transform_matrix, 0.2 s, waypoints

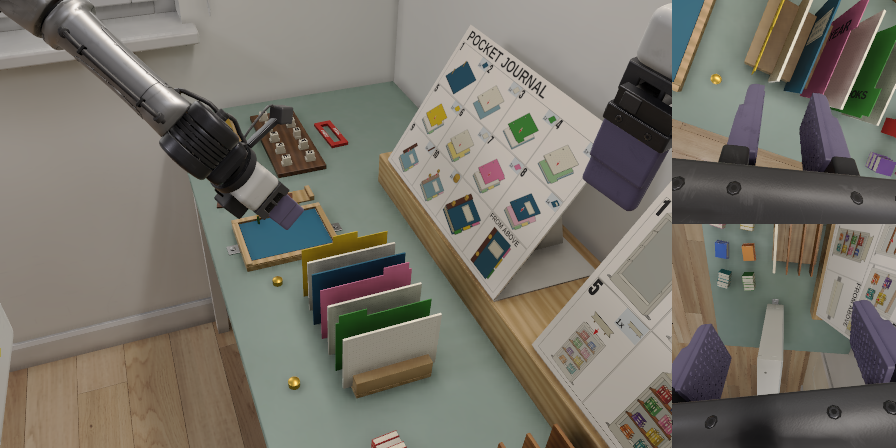R 544 33 543, -2 13 -99, 95 30 2, 94. L 366 463 225, 58 9 -81, 28 -95 10, 31. Base. Camera 229 -244 768, 23 75 -62, 96 -30 0
right matrix: -0.302 0.953 -0.022 0.544 0.944 0.302 0.133 0.033 0.133 0.019 -0.991 0.543; gripper: 0.094
left matrix: 0.763 0.282 0.581 0.366 0.284 -0.954 0.091 0.463 0.580 0.096 -0.809 0.225; gripper: 0.031
base: 0.000 0.000 0.000

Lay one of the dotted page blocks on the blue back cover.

left matrix: 0.726 0.164 0.668 0.367 0.162 -0.985 0.066 0.463 0.669 0.060 -0.741 0.180; gripper: 0.023
